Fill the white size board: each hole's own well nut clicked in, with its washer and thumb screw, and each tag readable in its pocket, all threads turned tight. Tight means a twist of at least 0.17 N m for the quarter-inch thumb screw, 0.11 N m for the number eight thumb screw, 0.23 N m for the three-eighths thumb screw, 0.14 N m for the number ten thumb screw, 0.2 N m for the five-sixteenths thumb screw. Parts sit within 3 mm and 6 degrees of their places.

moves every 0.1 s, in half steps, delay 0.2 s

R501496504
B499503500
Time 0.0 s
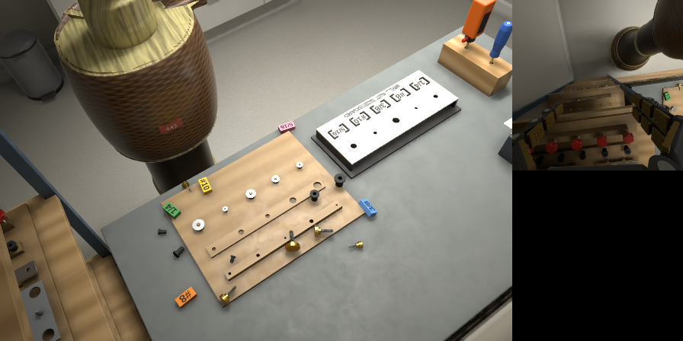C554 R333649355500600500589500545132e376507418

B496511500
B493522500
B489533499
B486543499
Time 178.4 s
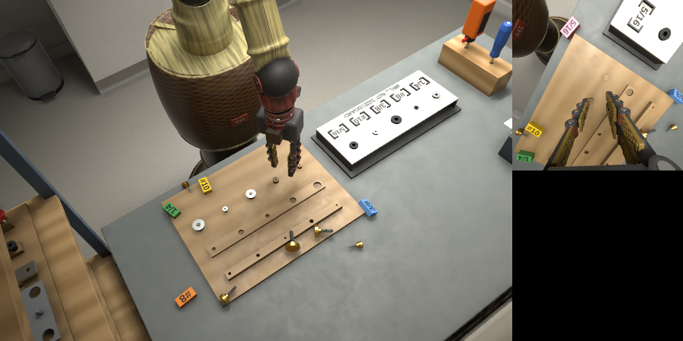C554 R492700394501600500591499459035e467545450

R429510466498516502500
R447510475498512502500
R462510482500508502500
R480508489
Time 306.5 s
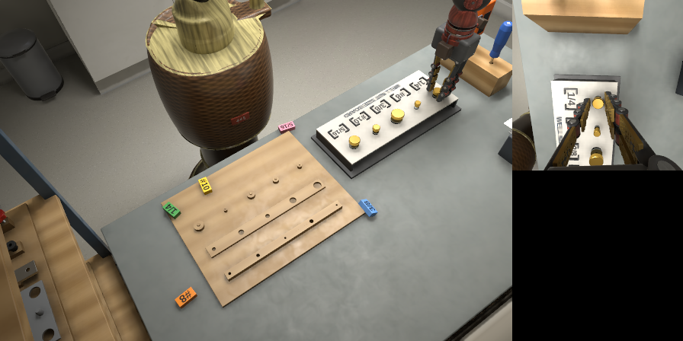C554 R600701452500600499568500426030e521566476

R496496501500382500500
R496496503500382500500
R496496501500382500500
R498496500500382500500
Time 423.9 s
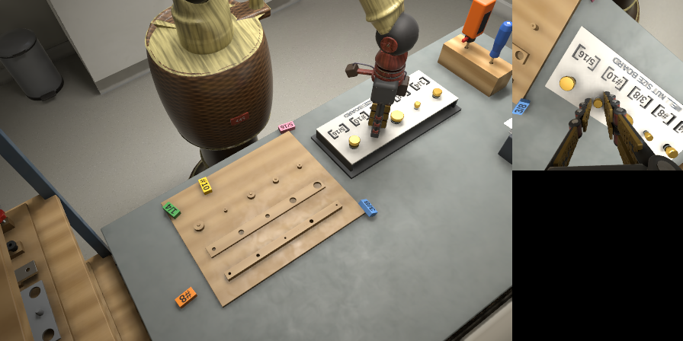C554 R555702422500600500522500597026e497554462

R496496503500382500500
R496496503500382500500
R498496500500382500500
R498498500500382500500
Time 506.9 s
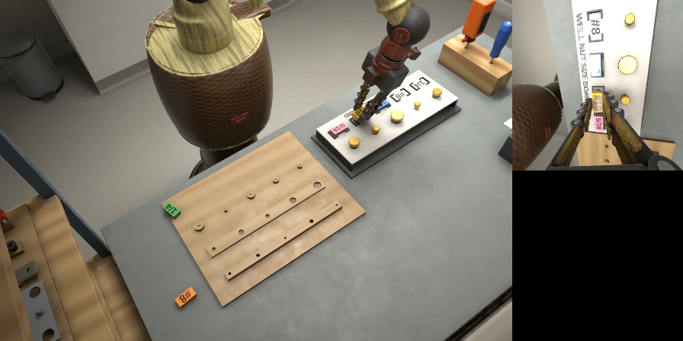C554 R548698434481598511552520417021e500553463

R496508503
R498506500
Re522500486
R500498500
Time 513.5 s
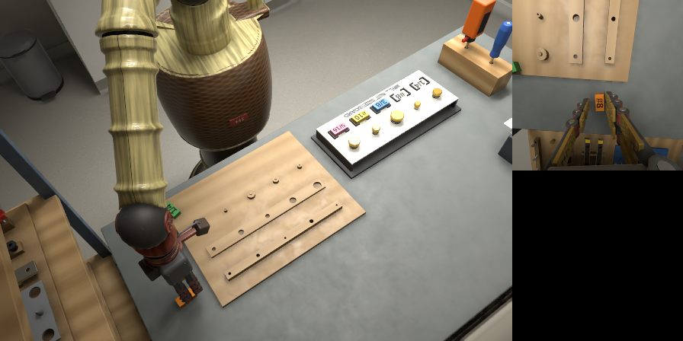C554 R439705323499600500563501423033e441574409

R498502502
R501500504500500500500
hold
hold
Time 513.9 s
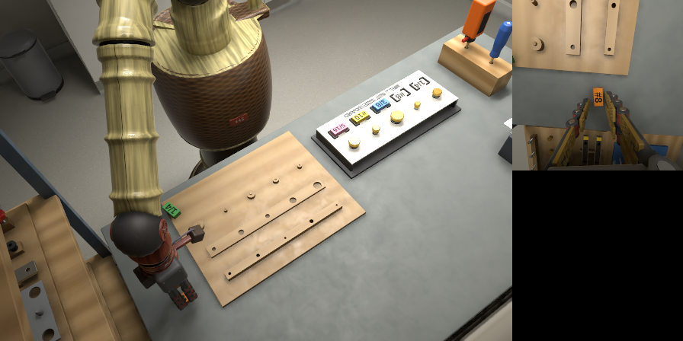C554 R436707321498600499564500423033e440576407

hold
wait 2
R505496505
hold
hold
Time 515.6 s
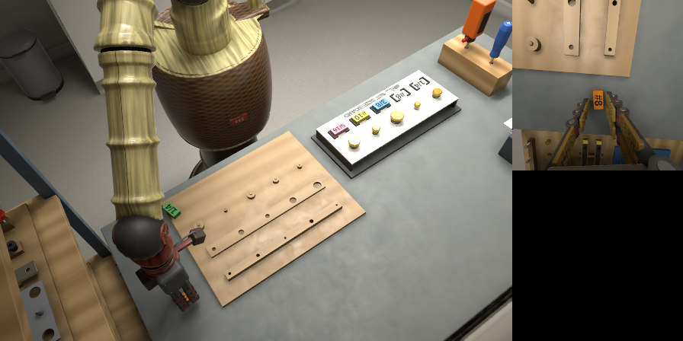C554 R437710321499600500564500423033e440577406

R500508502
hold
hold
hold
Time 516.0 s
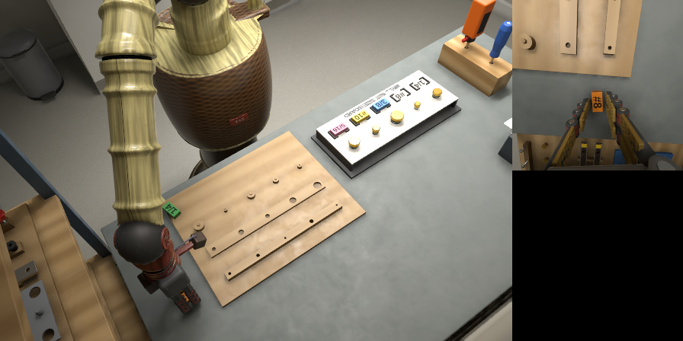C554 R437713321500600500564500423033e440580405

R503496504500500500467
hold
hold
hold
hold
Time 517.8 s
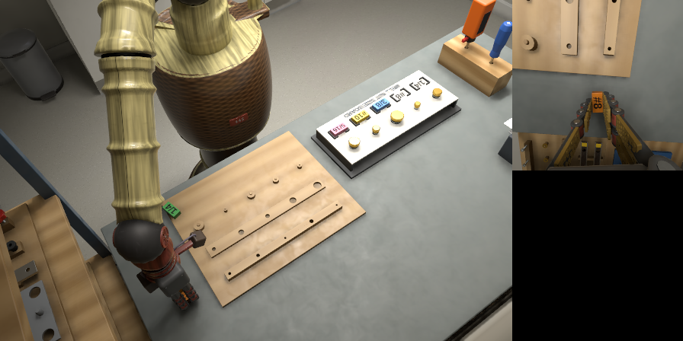C554 R437711321500600500564500423021e440579405

R529472526
R541474540
R556474553500502502500
R568476567503502504500
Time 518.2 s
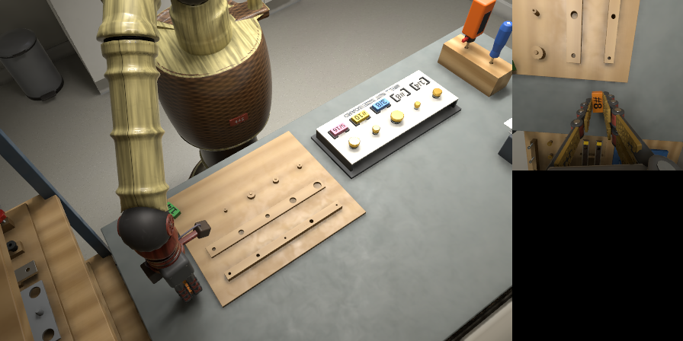C554 R441707324500600500564500423021e441574408

R580478576503502504500
R587478580505502503500
R589480582
R587482582503502504500
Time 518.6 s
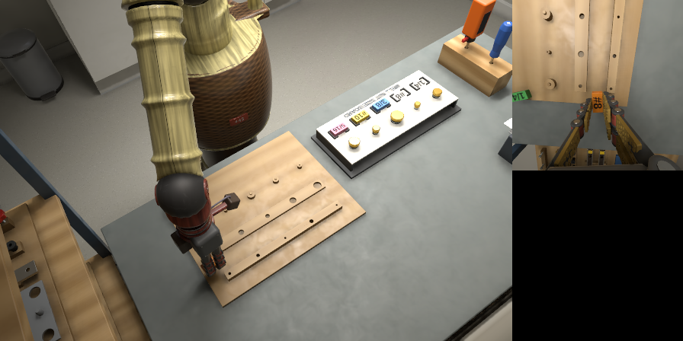C554 R455702337497600500563502422021e449565416

R588484584503502504500
R589484582503502504500
R589484582504502501500
R587484582504502501500
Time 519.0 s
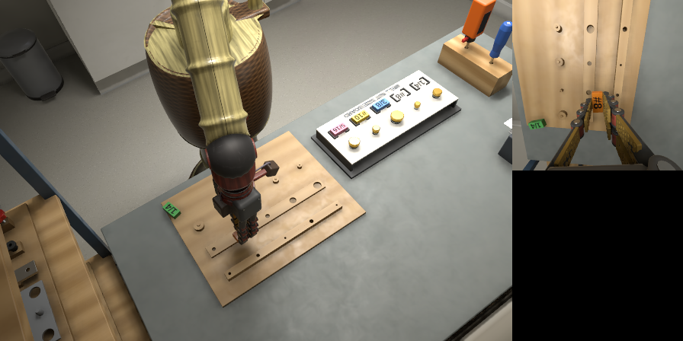C554 R472699354494600501561504421021e458558426

R587484582504502501500
R587484582505502503500
R588486584
R589484582502504502500
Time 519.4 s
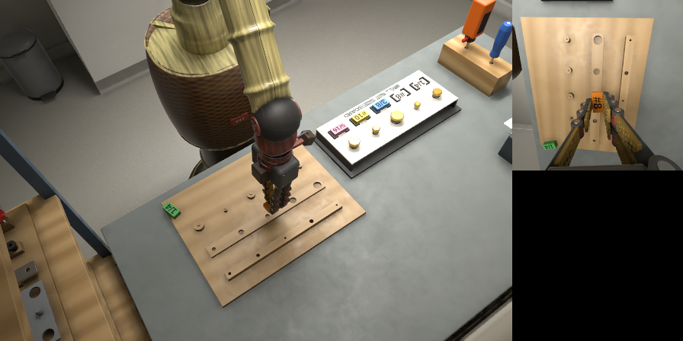C554 R490697370492600503560507421021e467553435

R587486582502504502500
R587484580504502501500
R587486582504502501500
R587484580504504501500
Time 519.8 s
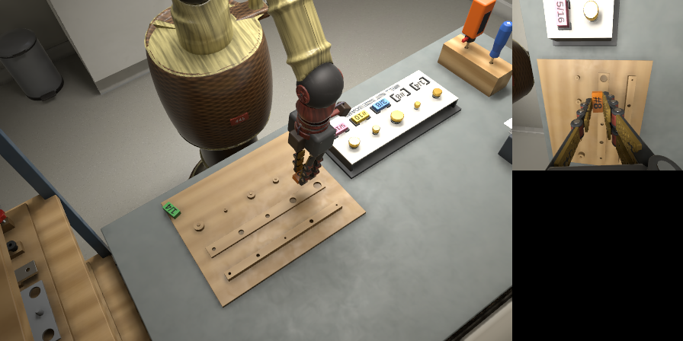C554 R508694387490599504558509419021e475549444

R587484580504502501500
R587486580504502501500
R587490580504502501500
R587492580502504502500
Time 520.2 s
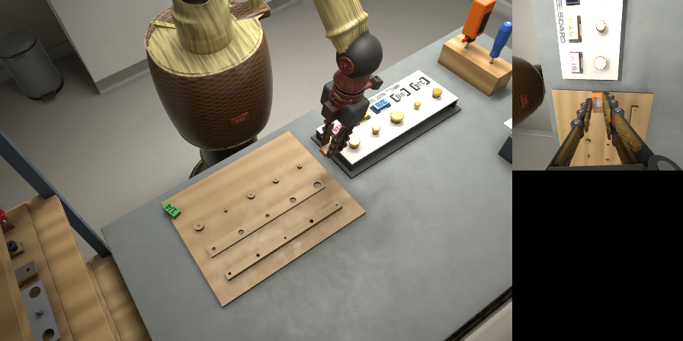C554 R526692404487599506557512419021e483548453

R587494582504504501500
R589496582504502501500
R589498580504502501500
R589500580504502501500
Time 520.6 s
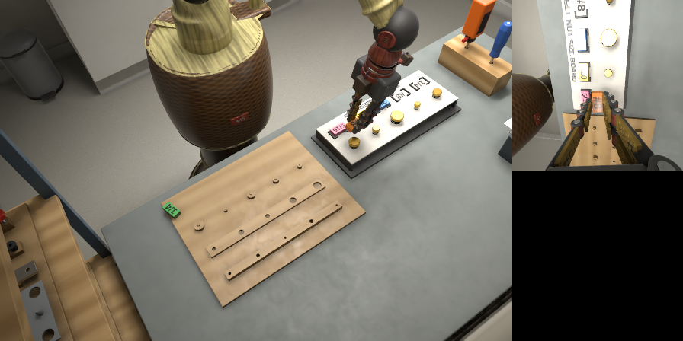C554 R543691421485599508555515418021e492549460

R587500580504502501500
R587502580502502502500
R582504577502504502500
R575506568504502501500
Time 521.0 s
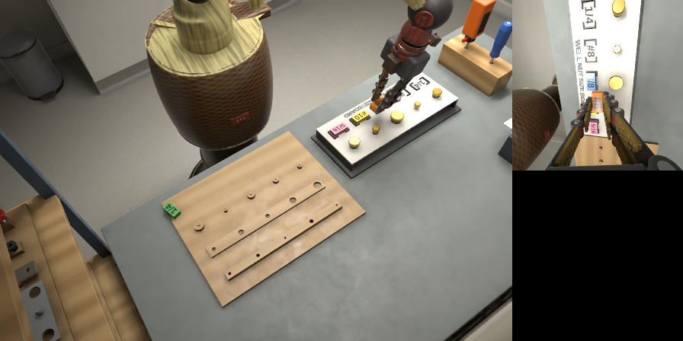C554 R561692437483598510554517418021e502552466

R558510555504502501500
R546512543
R529514529
R517514517
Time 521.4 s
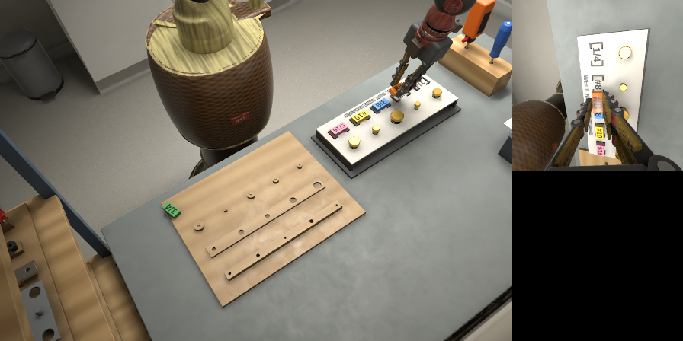C554 R575694450481597511552520417021e512557471

R505512507
R500508502
hold
Re517504493
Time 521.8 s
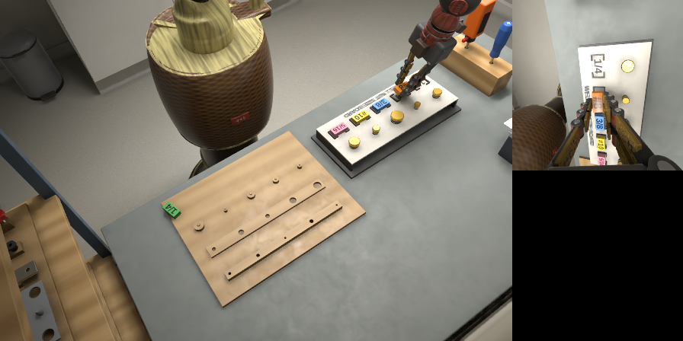C554 R579697454481598512552520417021e516560473

hold
hold
hold
hold
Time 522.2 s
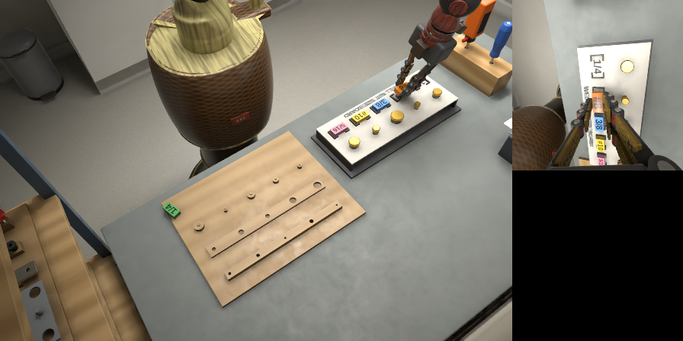C554 R579698453481598512552520417021e517560472

R496498501
R494498499
hold
R494496499
R496496501
hold
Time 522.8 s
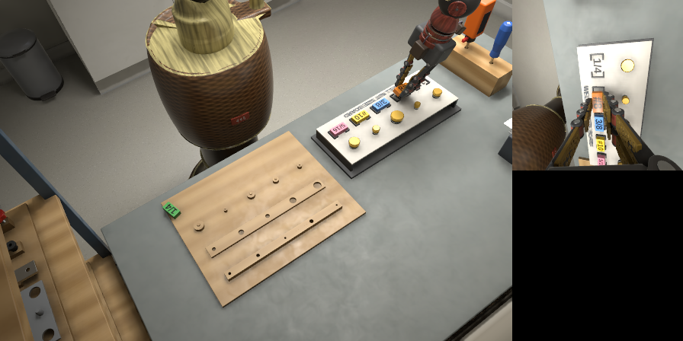C554 R578698453481598512552520417021e517560472

hold
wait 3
R496500503
R496504503
R497508505
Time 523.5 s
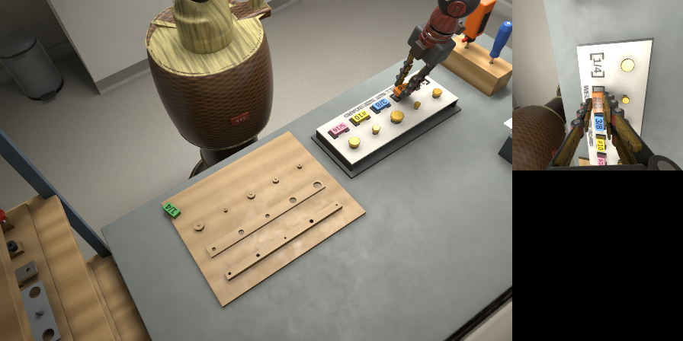C554 R578698453481598512552520417021e516560472

R496510503
R496510503498500502500
R498506500
R500500500500500500500
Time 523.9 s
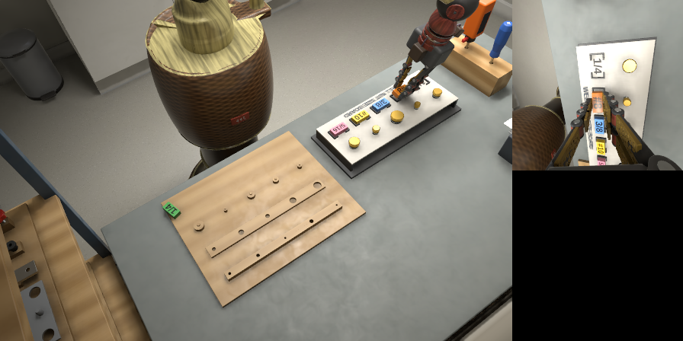C554 R578701454481598512552520417021e517561472

R500498500
R500498500
R502498500
R502498502497500496500
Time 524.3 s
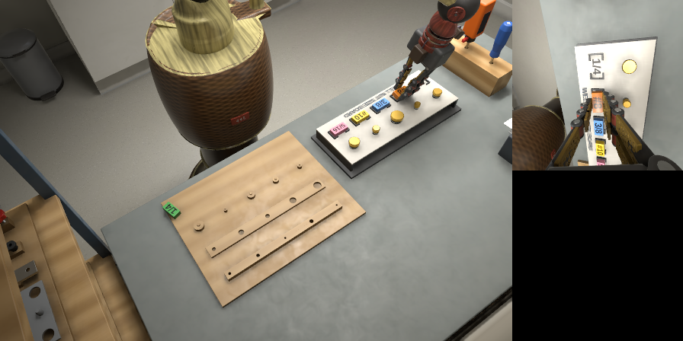C554 R578701454481597512552520417021e518562472

R500498502495500493500
R498498502492500487500
R496500503489500484500
R496500503488500480500
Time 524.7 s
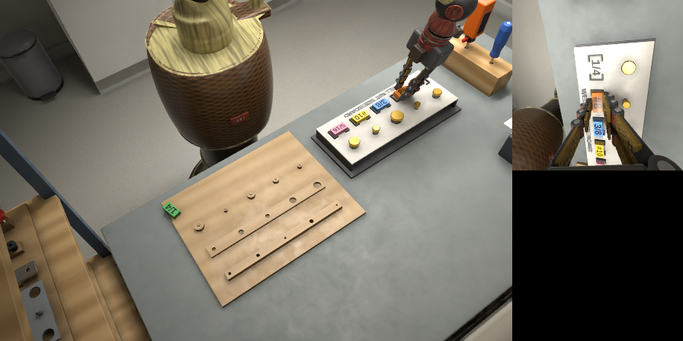C554 R579702454484598509553517417021e518562472

R496500503488500480500
R496500503491500485500
R496500503494500491500
R496500501
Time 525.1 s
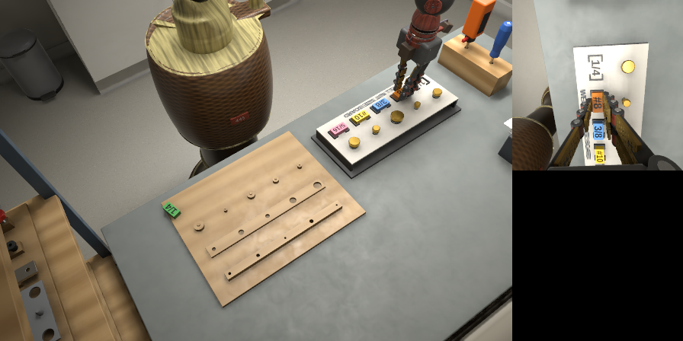C554 R578702454497600502554503416021e512557475

R494500501
hold
hold
R496500501500500500510
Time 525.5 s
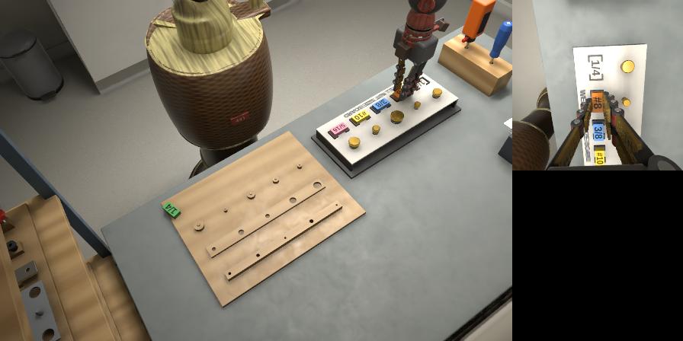C554 R578702454500600500554500416021e510555476

R496500501500500500509
hold
hold
hold
hold
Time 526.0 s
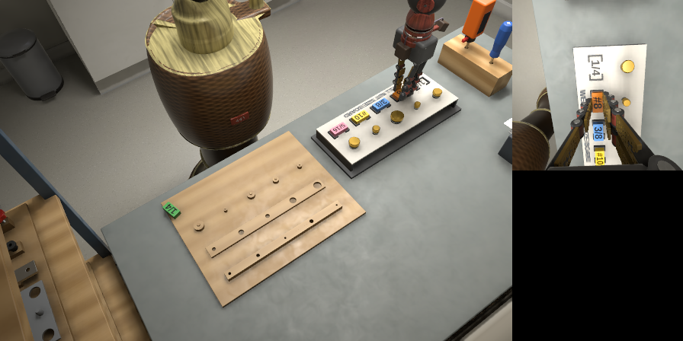C554 R578702454500600500554500416022e510555476

hold
hold
R496496503
hold
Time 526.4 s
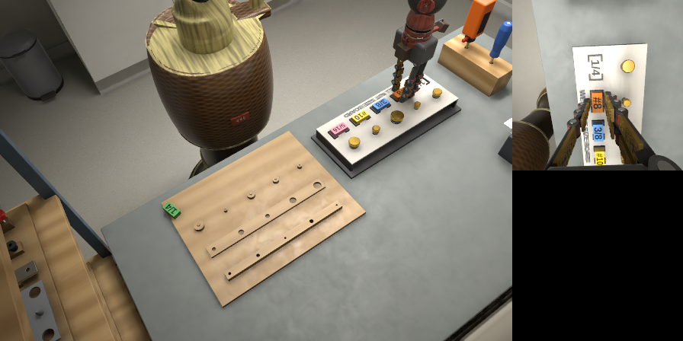C554 R578703454500600500554500416030e510555476

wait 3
R496494501
R496490501
R498486500
R496484501500500500503
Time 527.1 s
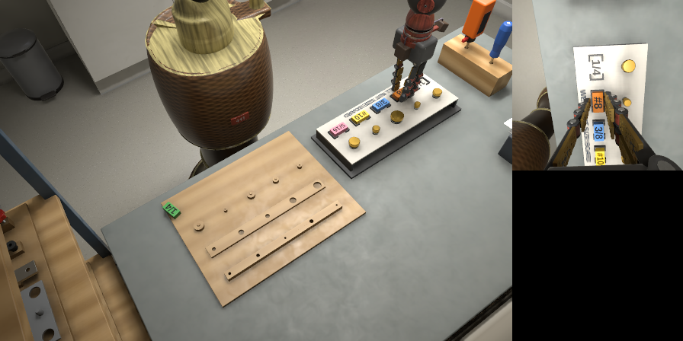C554 R577702454500600500554500416030e510555476

R491482497500502500500
R481480493500504500500
R465478484500508500500
R449478476498512500500
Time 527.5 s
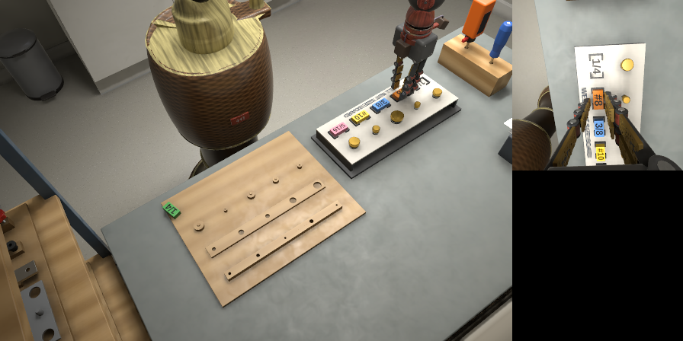C554 R577700454500600500553501415030e509554477

R429482467498516500500
R416482462500520500500
R401486454500522500500
R396486451500524500500
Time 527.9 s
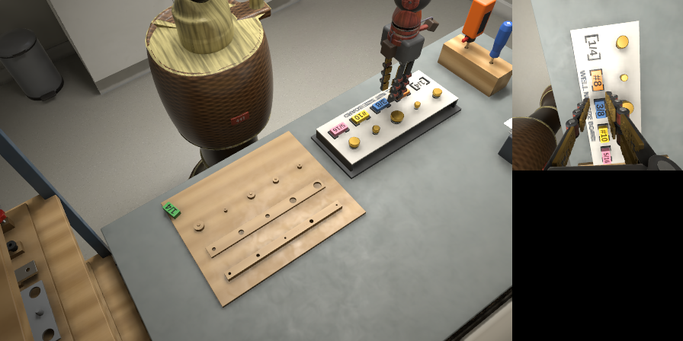C554 R566697448500600500545500411033e502549476

R392492450498526500500
R392494448498526502500
R390498448498526502500
R392498448498526502500
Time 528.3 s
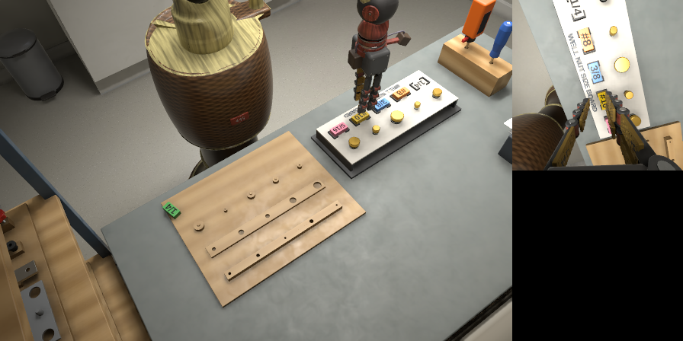C554 R545695438501600500529500404033e490544472

R390500450498526502500
R392500448498524502500
R392502448498524502500
R392504448498526502500
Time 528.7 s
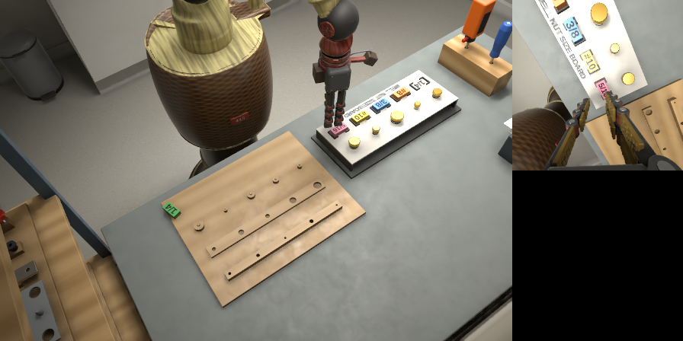C554 R524695427500600500512500401033e479541468

R390504448498526502500
R390504448498526502500
R390504448498526502500
R392504448498524502500
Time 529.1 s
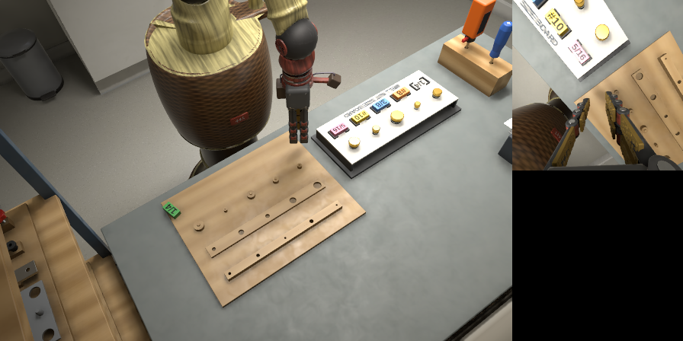C554 R502696416501600500494500400033e469540464

R392504448498524502500
R392504448498526502500
R390506448499526504500
R390504448499526504500
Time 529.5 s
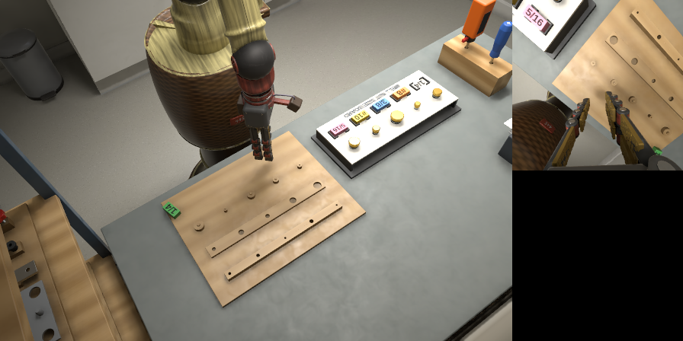C554 R481698405501600500476500403033e460540458

R391504446499524504500
R391504446496524503500
R391504446498526502500
R392504448498526502500
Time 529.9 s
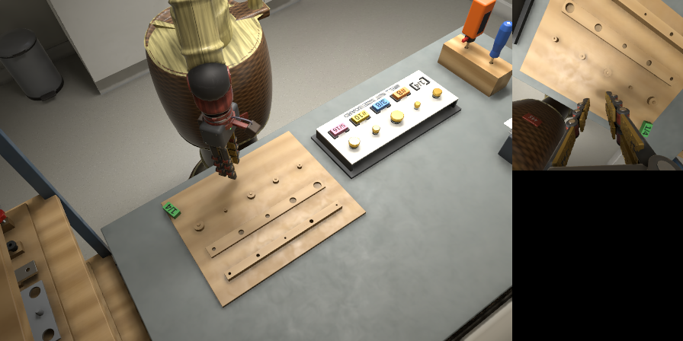C554 R459699394500600500459500409033e451542452

R394504447499524504500
R398506451499524504500
R411508456499522504500
R427510464498518502500
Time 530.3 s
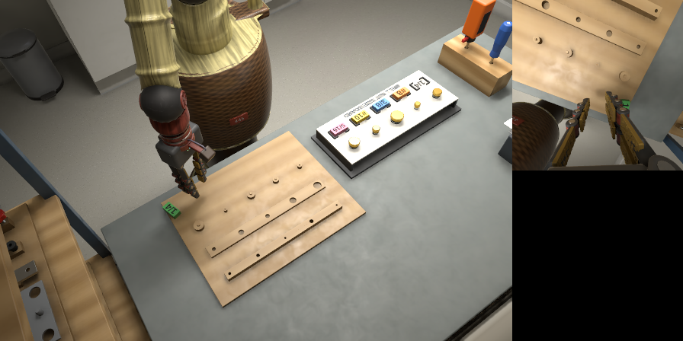C554 R438701384500600500444500417033e442545445

R447510475498512502500
R462508482498508502500
R480508491
R491506495498502502500
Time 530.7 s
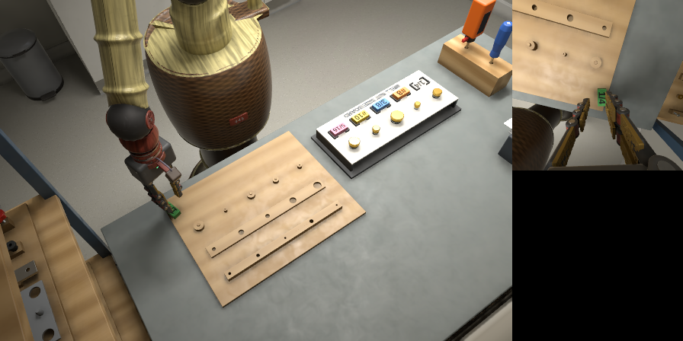C554 R424703377500600500435500424033e434549439

hold
R500498502
hold
hold
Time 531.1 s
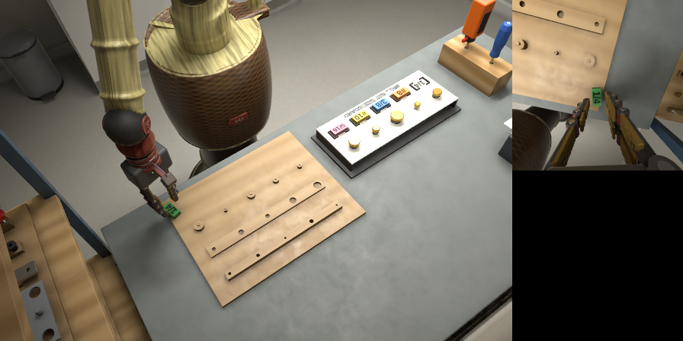C554 R422705375499600499434499425033e433551437

hold
hold
hold
R505496503
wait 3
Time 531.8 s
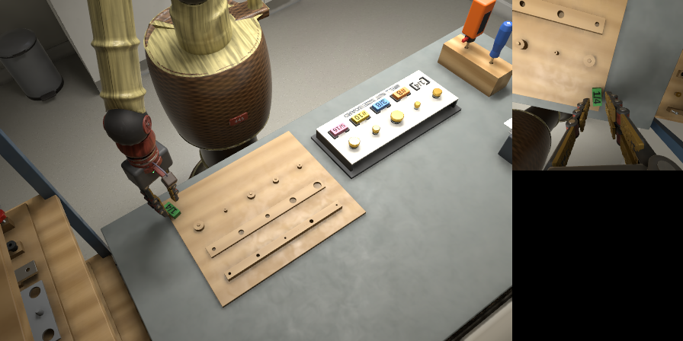C554 R423705376499600499434498425033e433550437

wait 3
R502502502
R502508502
R502514502502500498500
R500516502
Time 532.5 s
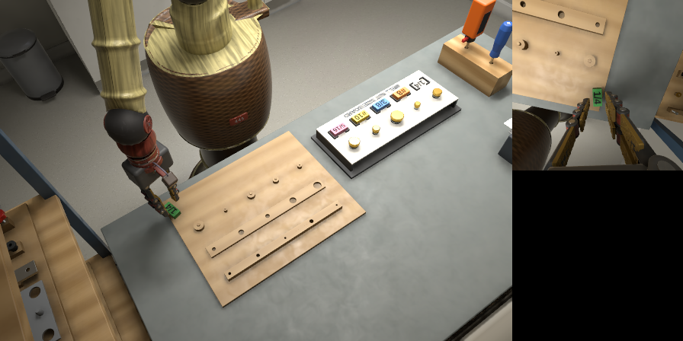C554 R423705375499600499434498425033e433551437

R500518502
R500516502
R502512502
R500508502
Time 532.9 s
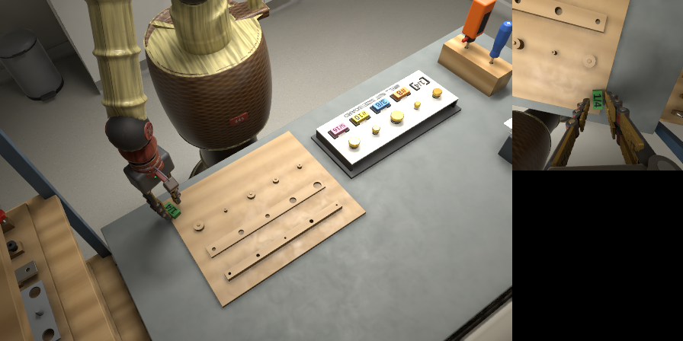C554 R423709375500600500434500425033e432553434

hold
hold
hold
R503496504500500500467
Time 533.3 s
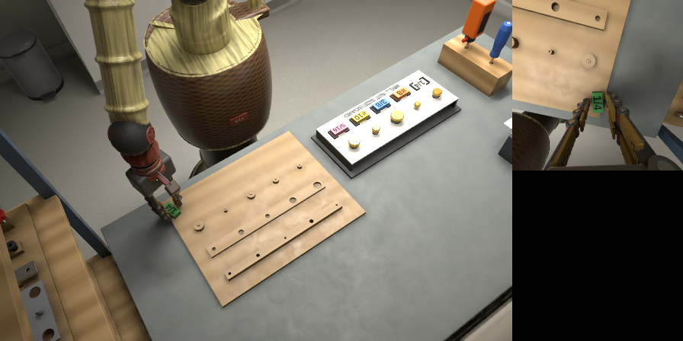C554 R423711375500600500434500425033e432555433

hold
hold
hold
hold
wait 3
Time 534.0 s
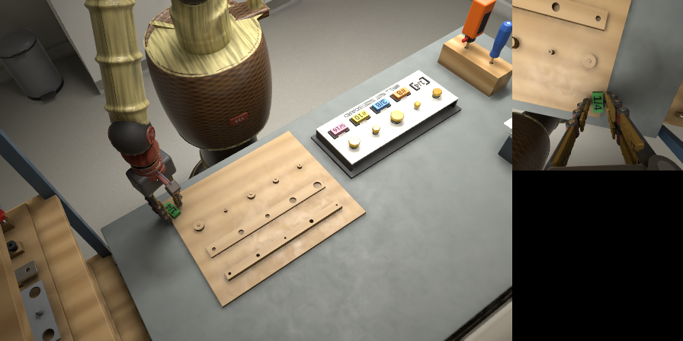C554 R423711375500600500434500425033e432555433

hold
hold
R500498502
hold
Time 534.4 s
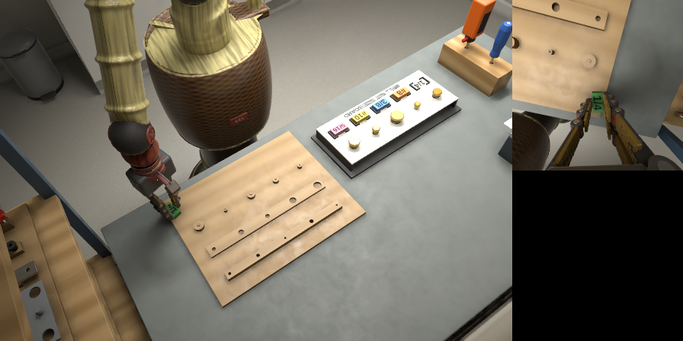C554 R423711375500600500434500425021e432554433

hold
hold
R500494502
R500488502
R500482502
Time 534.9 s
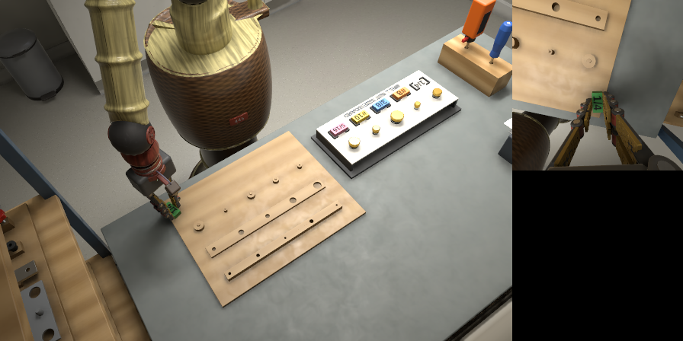C554 R423711375500600500434500425021e432555433

R503478504
R507474507
R518474511500498500500
R534476519502492498500
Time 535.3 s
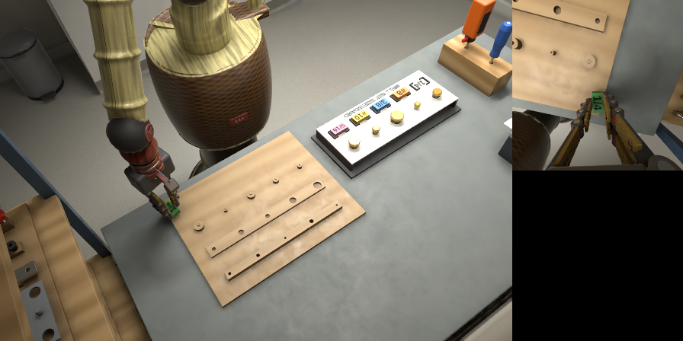C554 R423709375500600500434500425021e433553434

R549480528502488498500
R569482537502486500500
R583484545504484499500
R596486550504480499500
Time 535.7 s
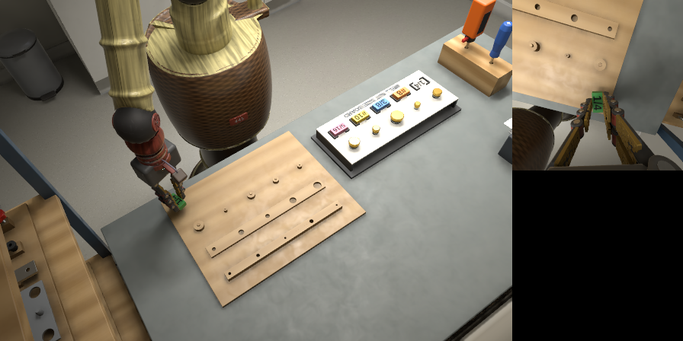C554 R429705378500600501437501422021e436550438

R603486553506478497500
R607484555504476497500
R607484555506476497500
R607484555506476499500
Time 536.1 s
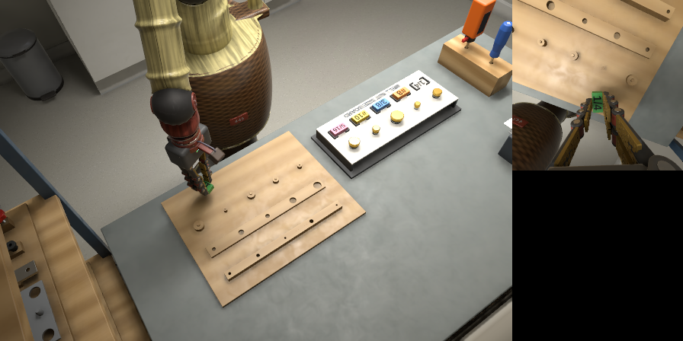C554 R447702388499600503448502415021e445546444

R607484555506478497500
R607484555506478497500
R605484555506476497500
R605484555506476499500
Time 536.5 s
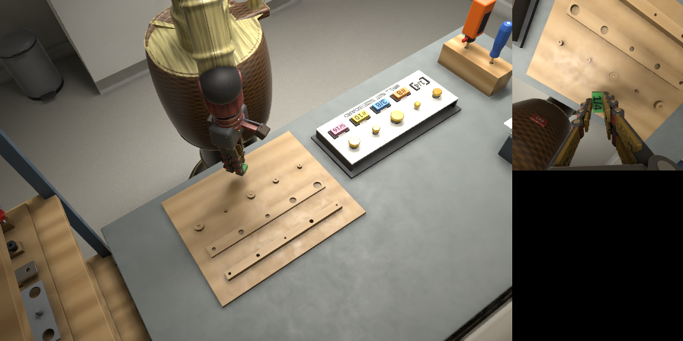C554 R469700399498600506463504407021e455543451

R605486555506476499500
R607486555506478497500
R606486553506478497500
R604484553506478499500
